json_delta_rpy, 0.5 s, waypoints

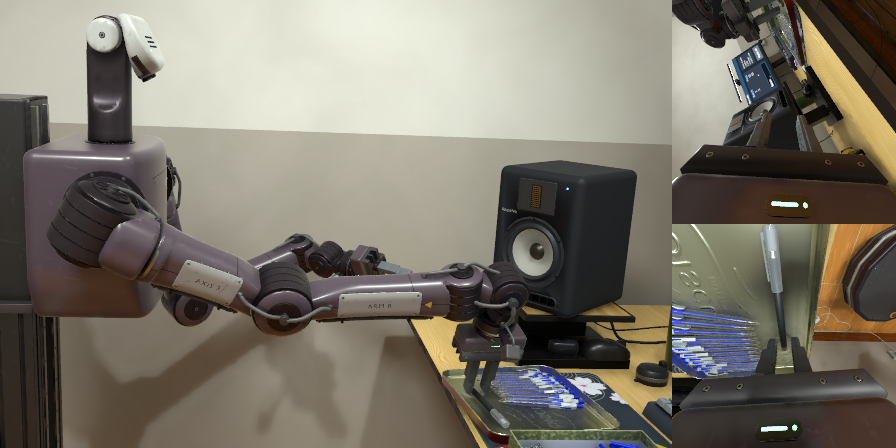R 689 -61 29, -5 32 -94, -99 -14 0, 20. L 616 256 122, 78 -62 -5, 32 46 -83, 36. Camera 312 -1287 570, 9 97 -21, 100 -9 4

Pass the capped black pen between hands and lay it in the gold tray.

{"right": {"position": {"x": -5.5, "y": -4.9, "z": 30.7}, "rotation": {"roll": 0.4, "pitch": -0.4, "yaw": -0.1}, "grip": 0.37}, "left": {"position": {"x": 0.0, "y": -0.6, "z": 0.0}, "rotation": {"roll": 0.0, "pitch": -0.1, "yaw": 0.0}}}
